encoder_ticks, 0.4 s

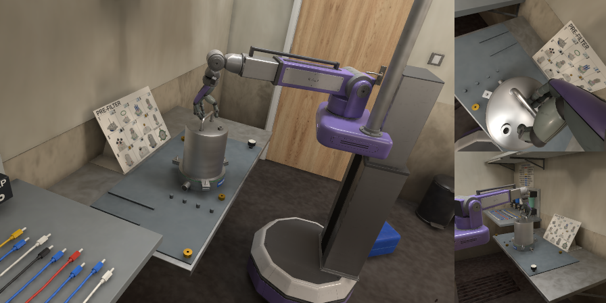R joints -22 94 115 -2 -87 17, 597 238 1017, -50 -4 -87, 86 7 -50, 45, tips 15 18 122, 21 77 123, 4 78 123, -13 77 120, -28 79 107. Torso joints 706. Base. Camera 324 1434 1555, 13 -86 -49, -97 -22 14
1798,3117,115,2025,1057,2241,45,15,18,122,21,77,123,4,78,123,-13,77,120,-28,79,107,706,0,0,2048

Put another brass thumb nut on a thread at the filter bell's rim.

1803,3144,132,2025,1030,2236,44,15,18,121,21,77,123,4,78,123,-13,77,119,-28,79,107,706,0,0,2048
